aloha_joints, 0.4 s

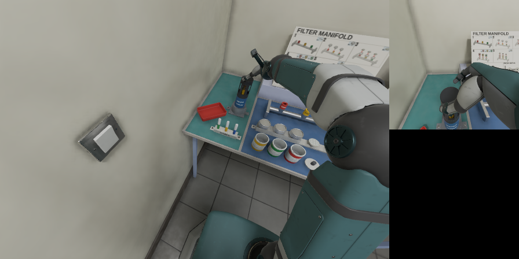R joints -18 18 92 15 53, 690 244 236, 28 60 -75, 93 -37 5, 42, tips 15 8 125, 15 85 126, 6 43 74. Torso joints 472. Base. Camera 9 206 616, 57 27 -78, 43 -90 0
[-0.317, 0.319, 1.600, 0.261, 0.931, 0.43, 0.015, 0.008, 0.125, 0.015, 0.085, 0.126, 0.006, 0.043, 0.074, 0.472, 0.000, 0.000, 0.000]

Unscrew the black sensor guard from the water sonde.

[-0.312, 0.326, 1.740, 0.018, 1.128, 0.38, 0.015, 0.011, 0.125, 0.015, 0.080, 0.126, 0.006, 0.043, 0.075, 0.472, 0.000, 0.000, 0.000]
